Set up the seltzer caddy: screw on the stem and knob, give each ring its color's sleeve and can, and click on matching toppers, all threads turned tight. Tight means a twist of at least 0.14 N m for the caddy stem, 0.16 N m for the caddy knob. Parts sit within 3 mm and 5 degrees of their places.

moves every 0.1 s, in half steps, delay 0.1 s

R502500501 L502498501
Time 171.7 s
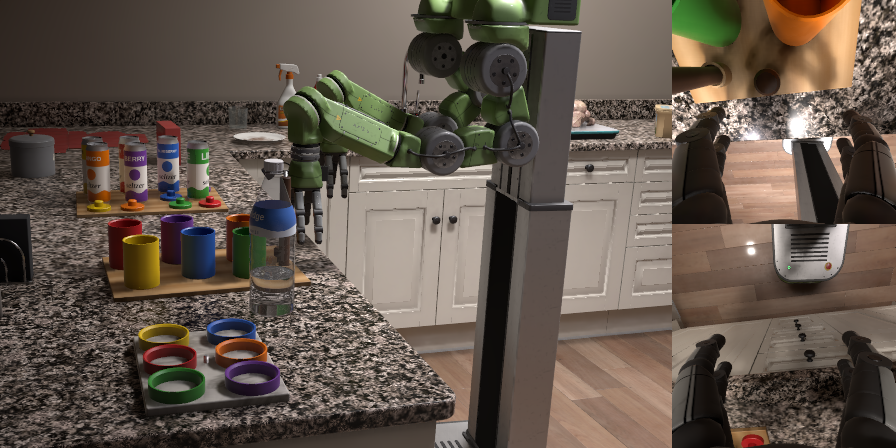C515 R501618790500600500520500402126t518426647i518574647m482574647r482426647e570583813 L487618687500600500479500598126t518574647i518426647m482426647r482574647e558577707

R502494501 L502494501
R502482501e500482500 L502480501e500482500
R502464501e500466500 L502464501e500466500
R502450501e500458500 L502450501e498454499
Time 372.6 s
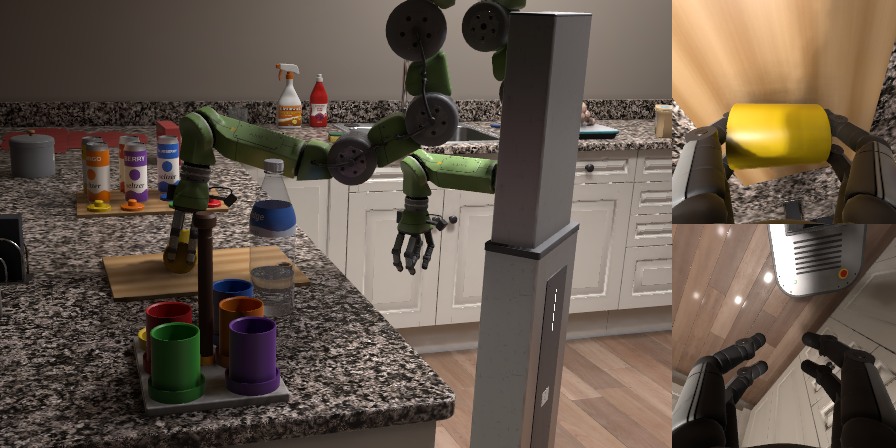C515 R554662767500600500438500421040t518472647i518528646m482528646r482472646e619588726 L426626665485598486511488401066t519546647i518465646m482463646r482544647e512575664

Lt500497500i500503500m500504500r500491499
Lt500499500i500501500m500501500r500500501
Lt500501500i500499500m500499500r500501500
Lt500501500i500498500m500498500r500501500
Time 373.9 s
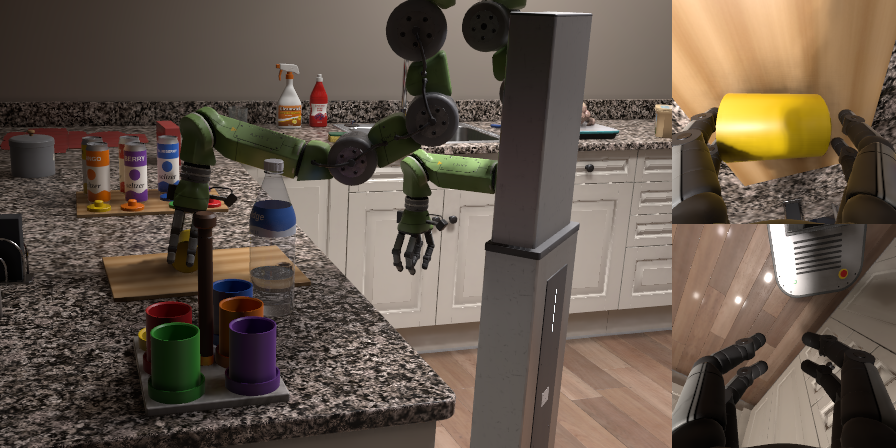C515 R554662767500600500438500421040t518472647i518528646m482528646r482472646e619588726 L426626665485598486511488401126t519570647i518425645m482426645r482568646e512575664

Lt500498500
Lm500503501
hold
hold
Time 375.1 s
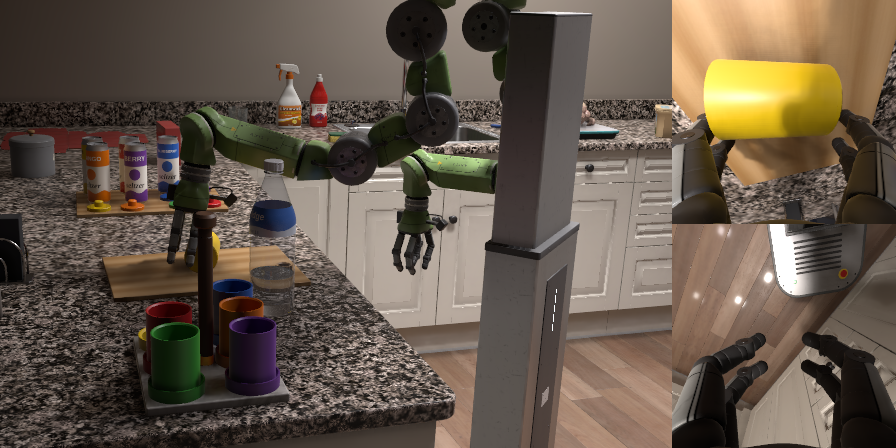C515 R554662767500600500438500421040t518472647i518528646m482528646r482472646e619588726 L426626665485598486511488401120t519568647i518432646m482432647r482568646e512575664

L502472500i500502500r500498500
L502444500500502500500t500495500i500508500m500506500r500493500e492486502
L498422500500508496500t500489500i500513500m500511500r500488500e478478501
Re500500500 L492420500503516488500t500489500i500512500m500511500r500488500e462462502
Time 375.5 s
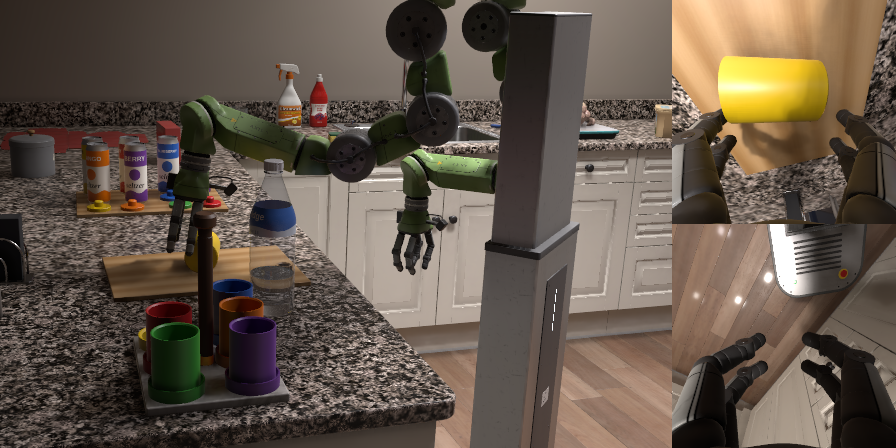C515 R554662767500600500438500421040t518472647i518528646m482528646r482472646e619588726 L426619665485598486510488401111t519565647i518437647m482436647r482563647e511573664

L474428497501528478500t500492500i500499500m500511500r500488500
L460450492500538468500t500495500i500496500m500509500r500495500
L459466478500538464500t500495500m500504500r500495500
L468480460498536464500i500501500m500499500r500499500
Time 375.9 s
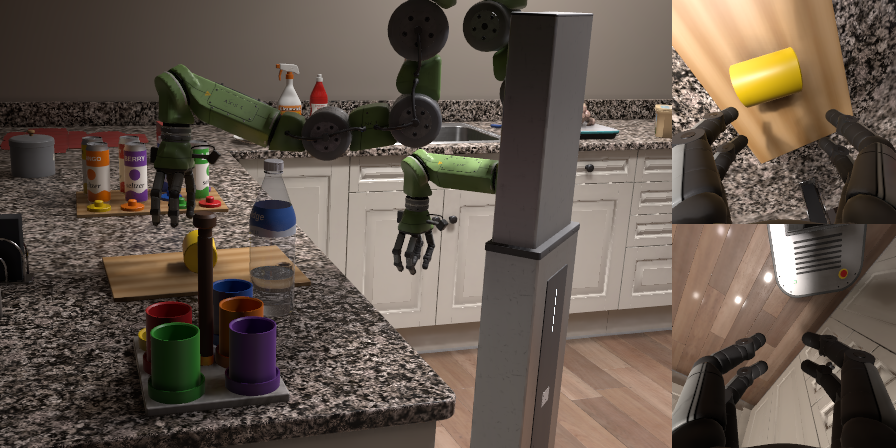C515 R554662767500600500438500421040t518472647i518528646m482528646r482472646e619588726 L420606663503599489482490402097t519553647i518440646m482449647r482551647e493559664

L491486439494536464500t500497500i500516501m500513500r500485500
Re500502500 L516490429492536461500t500502500i500502500m500502500r500499500e453446485
L534498426488538463500t500498500i500504500e475462487
L546504431486542465500i500505500m500503500r500499500e492488492
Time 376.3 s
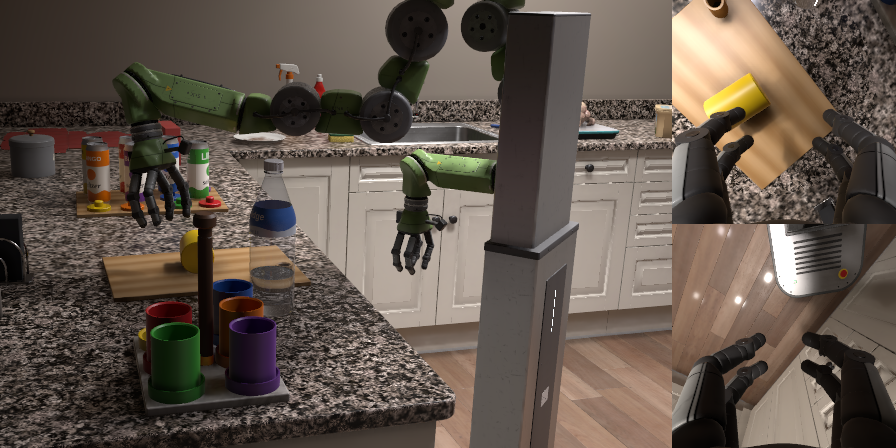C515 R554662767500600500438500421040t518472647i518528646m482528646r482472646e620588726 L420604651524595482458493409089t519552647i518447647m482454647r482545647e483551661

Re498500502 L558508439484544469500t500486499i500523499m500520498r500480498e516506499
Re498506502 L567504452484544471500t500499500i500502500m500498500r500502500e540512506
Re500506502 L574492472481546475500e557514513
L571480490481544479500i500491500m500488500e567512520
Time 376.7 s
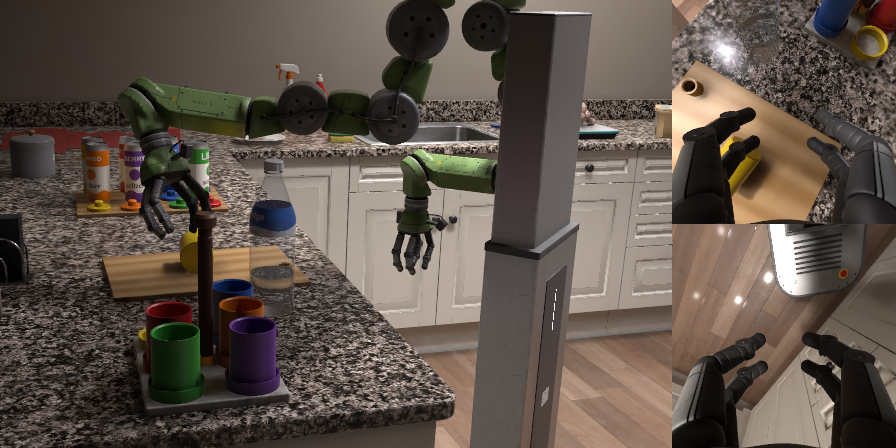C515 R554662767500600500438500421040t518472647i518528646m482528646r482472646e619588726 L433605638535586462430497428072t519545647i518457647m482459647r482540647e486550660

Re498496500 L558480501483536483500e557506519
L542488504485526487500
L522496503
L508498500496504498500
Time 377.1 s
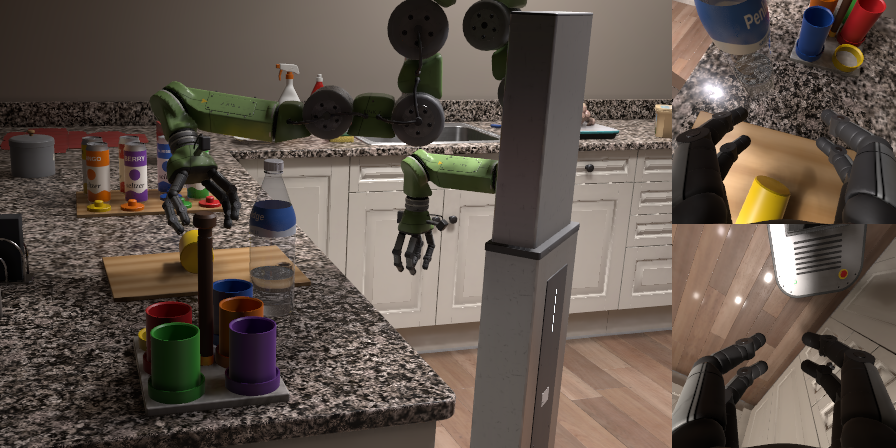C515 R555662767500600500438500421040t518472647i518528646m482528646r482472646e619588726 L443602637533577445415498447081t519549647i518451647m482451647r482548647e499553664

hold
hold
B500500499
B503497489
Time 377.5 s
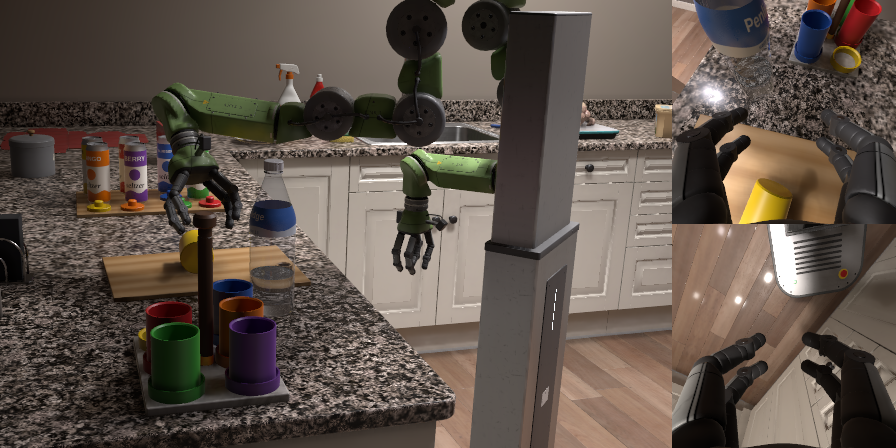C515 R554662767500600500438500421040t518472647i518528646m482528646r482472646e619588726 L443602637533576444415498448081t519549647i518451647m482451647r482548647e500553664

B509493472
L502498504500500500500 B514488454
B517485444
B518484442
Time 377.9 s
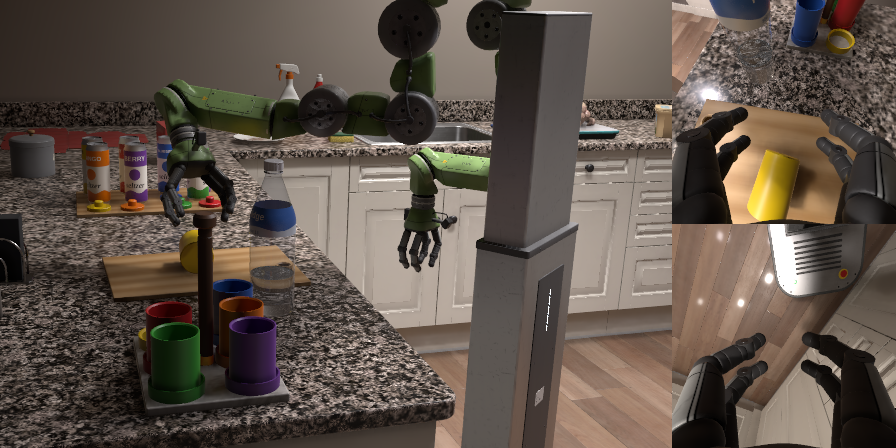C515 R560662773500600501431501428040t518472647i518528646m482528646r482472646e620588727 L437602654527577442410498456081t519549647i518451647m482451647r482548647e496553674

B516486451
B510491466
B504496486
hold
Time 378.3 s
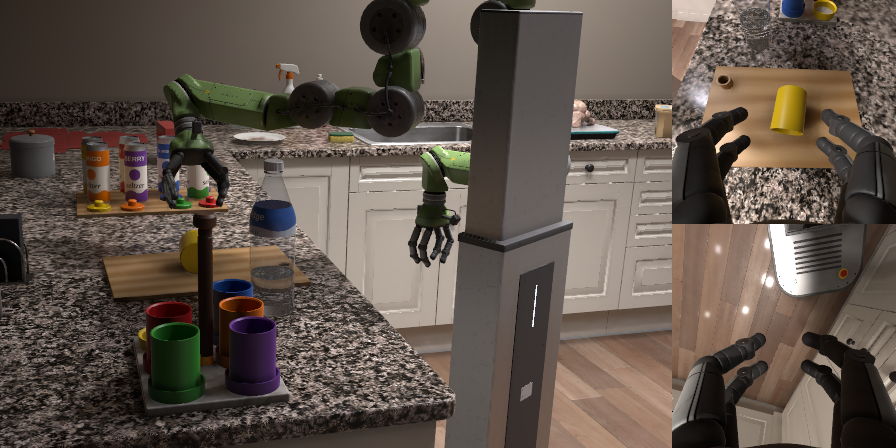C515 R568663785500600500422500437040t518472647i518528646m482528646r482472646e623588730 L431602683520576438405498468082t519549647i518451647m482451647r482548647e492553695

hold
hold
hold
hold
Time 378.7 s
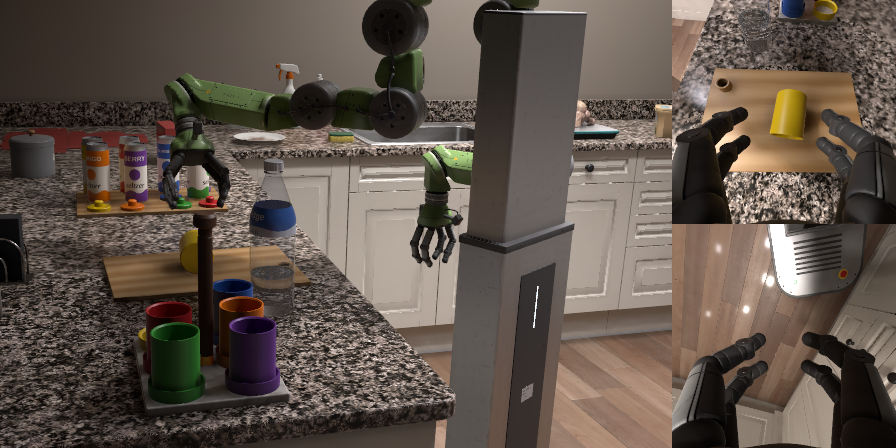C515 R568662782500600501423500437040t518472647i518528646m482528646r482472646e623588729 L432602680520577439405498467082t519549647i518451647m482451647r482548647e493553695

hold
hold
hold
hold
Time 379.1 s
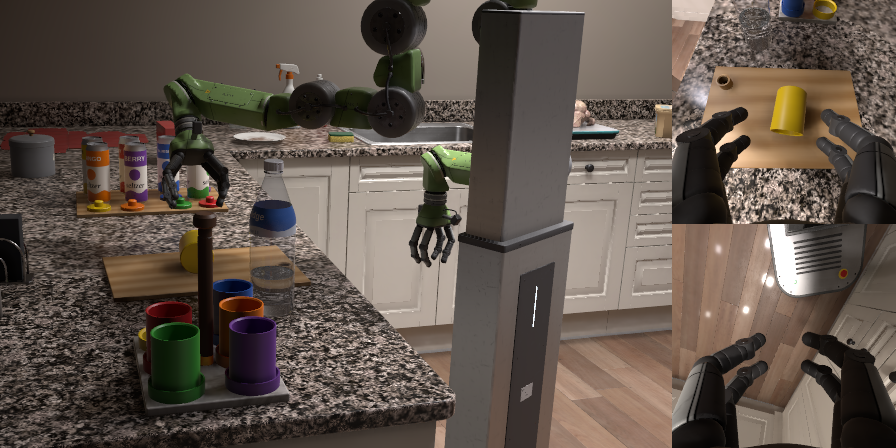C515 R568662783500600500423500437040t518472647i518528646m482528646r482472646e623588730 L432602681520576438405498467082t519549647i518451647m482451647r482548647e492553695

hold
L504496497496506499500
L507494493491510497500
L514502484487514494500e518516499
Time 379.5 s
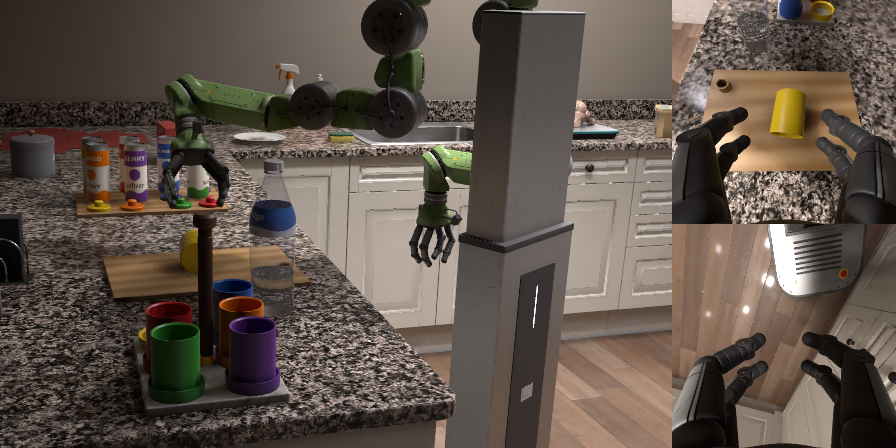C515 R568662783500600500423500437040t518472647i518528646m482528646r482472646e623588730 L432601680518574436404498471082t519549647i518451647m482451647r482549647e494554695

L518514473483518493500e526522496
Re500500500 L520524470481522495500e534532495
L518528473481522497500e538534494
L514526484483520497500e530526495
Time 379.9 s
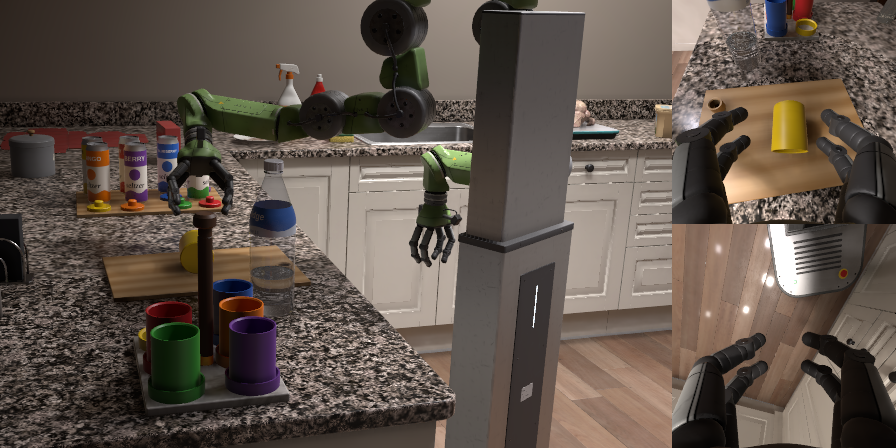C515 R568662783500600500423500437040t518472647i518528646m482528646r482472646e623588730 L435604675512566426401500483082t519549647i518451647m482451647r482549647e498558694

L509520492488514498500
L504508497494508499500
hold
L500500500
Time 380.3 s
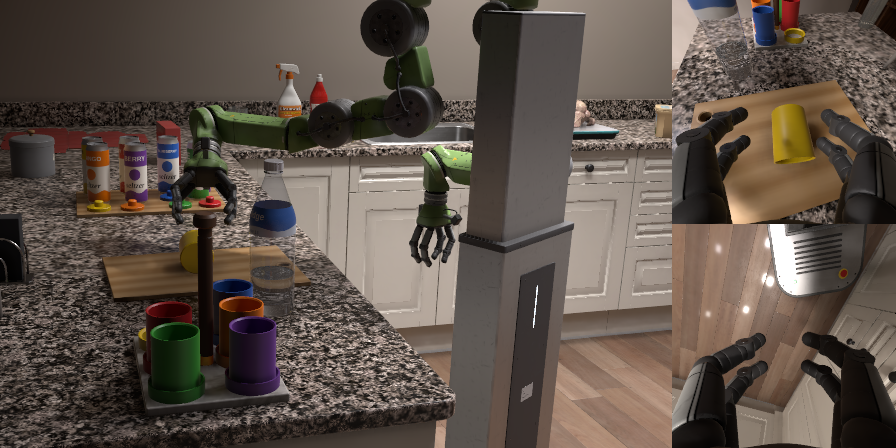C515 R568662783500600500423500437040t518472647i518528646m482528646r482472646e623589730 L436608673506560420400500492082t519549647i518451647m482451647r482549647e503562694

hold
hold
L491502495502488502500
L479506493502480502500
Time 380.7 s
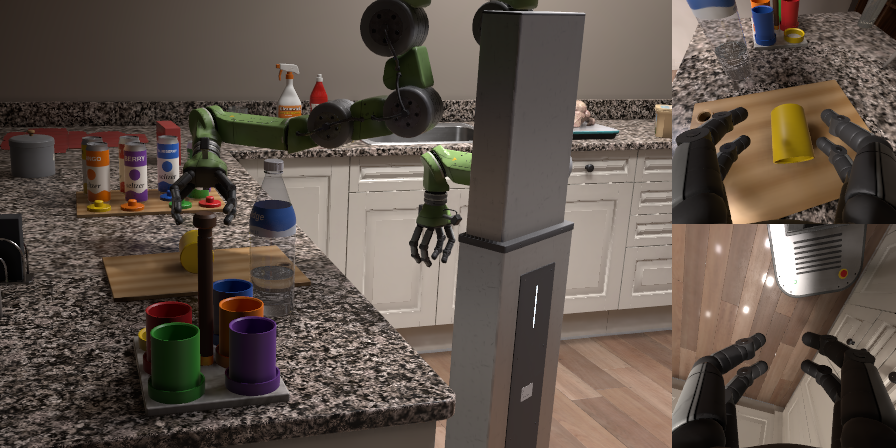C515 R568662783500600500423500437040t518472647i518528646m482528646r482472646e623589730 L435608673507560421400500491082t519549647i518451647m482451647r482549647e502562694

L479520493500482500500
L487536496500490500500
L496544499
L502544500
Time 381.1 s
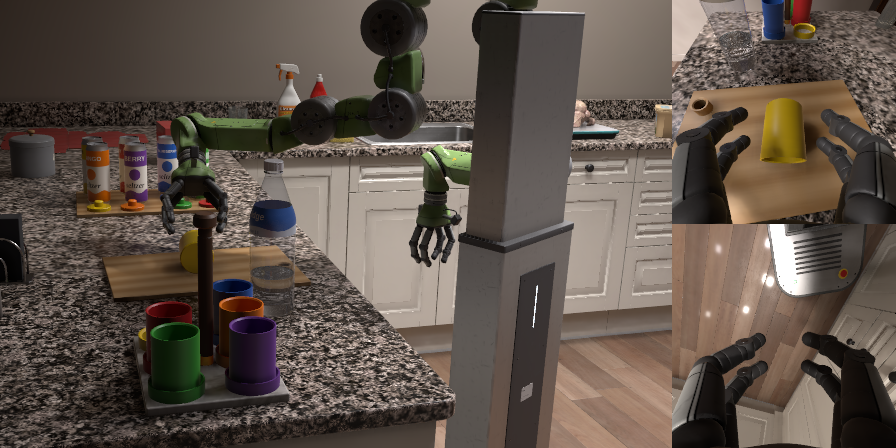C515 R568662783500600500423500437040t518472647i518528646m482528646r482472646e623589730 L432614672516561422402500480082t519549647i518451647m482451647r482549647e494561695

L504542501
L504540499
L502536500
L502526500
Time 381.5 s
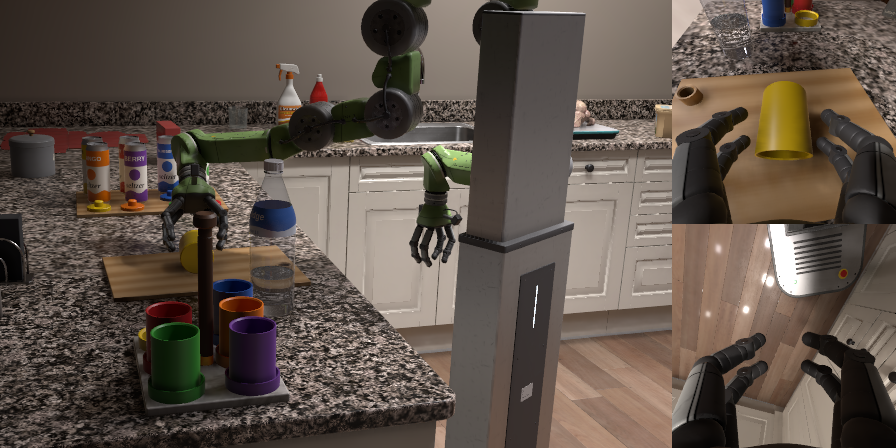C515 R568662783500600500423500437040t518472647i518528646m482528646r482472646e623589730 L432623672516561422402500480082t519549647i518451647m482451647r482549647e492564696

L502514500
hold
hold
hold
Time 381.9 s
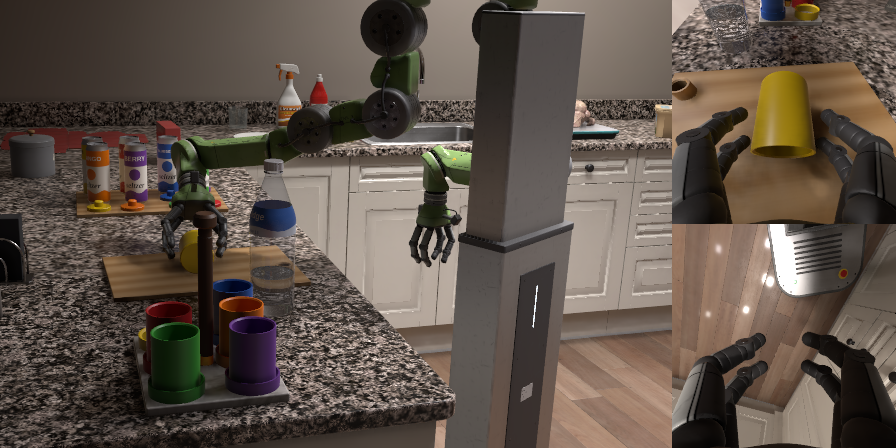C515 R568662783500600500423500437040t518472647i518528646m482528646r482472646e623589730 L432626672516561422402500480082t519549647i518451647m482451647r482549647e492566696

Lt500494500i500505500m500505500r500495500
Lt500488500i500510500m500511500r500489500
Lt500489500i500511500m500512500r500488500
Lt500491500i500512500m500512500r500488500
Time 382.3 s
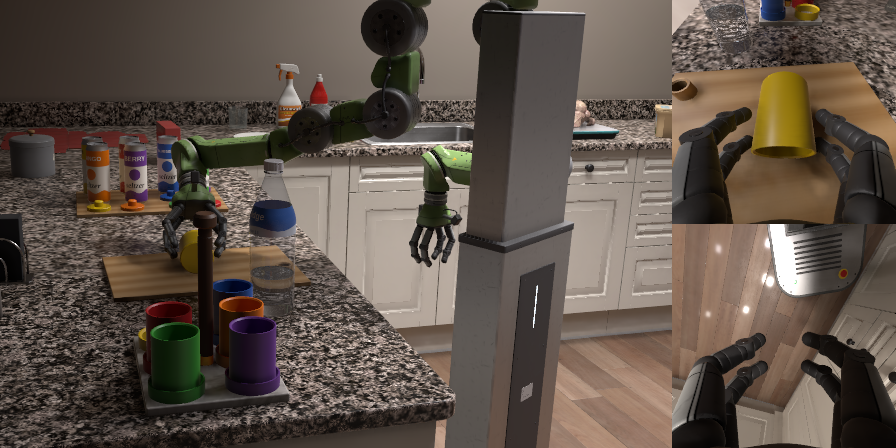C515 R568662783500600500423500437040t518472647i518528646m482528646r482472646e623589730 L432626672515561422402500480067t519540647i518458647m482458647r482542647e492566696

Lt500489500i500512500m500512500r500488500
Lt500498499i500503499m500503499r500497499
Lt500494498i500509498m500509498r500491498
Lt500490497i500516496m500516496r500485496
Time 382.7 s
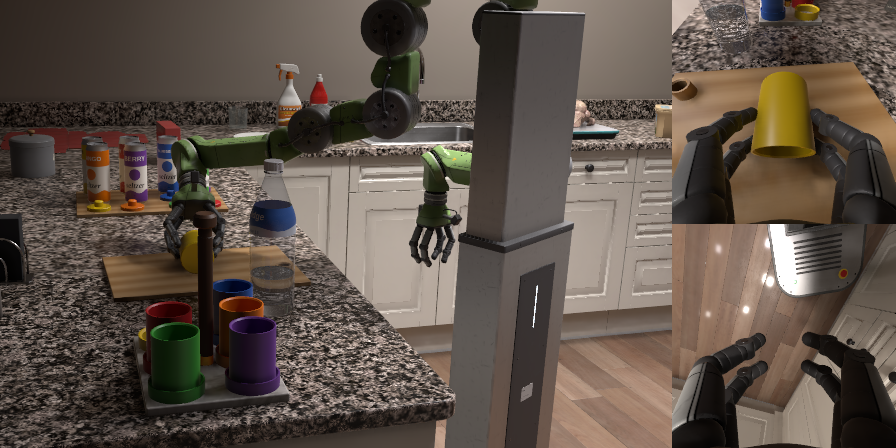C515 R568662783500600500423500437040t518472647i518528646m482528646r482472646e623589730 L432626672515561422402500480057t519536647i518463647m482464647r482536647e492566696

Lt500489498i500516497m500517497r500484497
Lm500516497
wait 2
L504478499509500503500
L504460497517500503500
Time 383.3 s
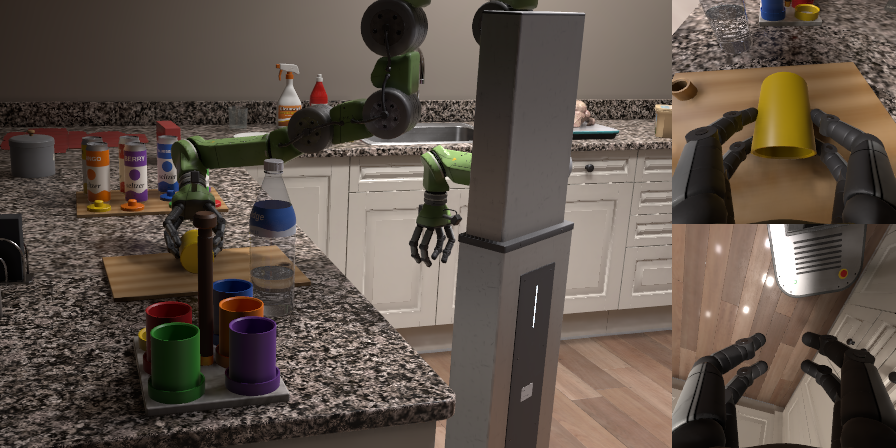C515 R568662783500600500423500437040t518472647i518528646m482528646r482472646e623589730 L432626672515561422402500480055t519535646i518464646m482465646r482535646e492566696

L503460495527502506500
L505470495534502507500
L505474495535504506500
L503476493535504506500
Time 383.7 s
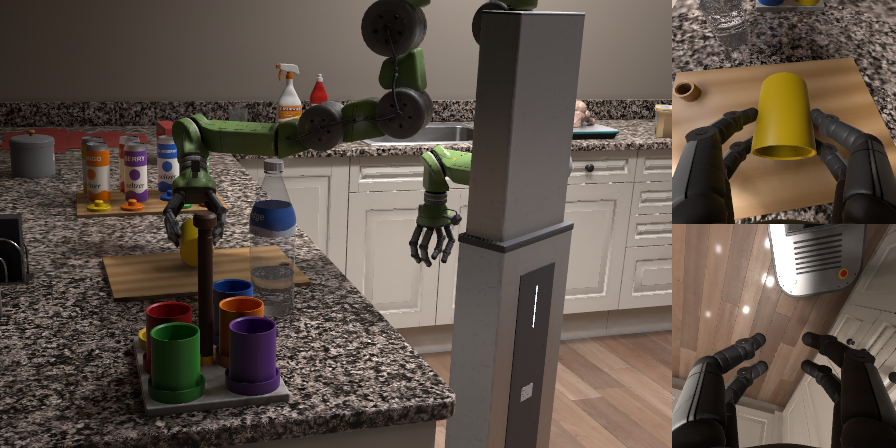C515 R568662783500600500423500437040t518472647i518528646m482528646r482472646e623589730 L432619672512574434402500482055t519535646i518464646m482465646r482535646e498563692

L503480493535506504500
L505482493535508504500
Re500498500 L505484491535508504500e525502478
L505484491535508504500e519506481
